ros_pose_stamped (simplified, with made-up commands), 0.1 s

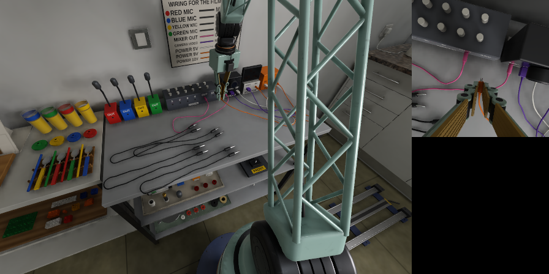R 752 -187 93, 5 0 -100, 10 -99 0, 11. Base. Head -22 47. Camera 53 181 607, 63 -25 -74, -37 -93 0
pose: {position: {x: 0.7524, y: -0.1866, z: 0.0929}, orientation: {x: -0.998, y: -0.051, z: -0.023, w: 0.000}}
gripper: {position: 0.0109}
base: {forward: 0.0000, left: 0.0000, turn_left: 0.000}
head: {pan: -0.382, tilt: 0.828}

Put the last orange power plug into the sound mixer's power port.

pose: {position: {x: 0.7775, y: -0.1805, z: 0.0789}, orientation: {x: -0.999, y: 0.002, z: -0.033, w: 0.000}}
gripper: {position: 0.0000}
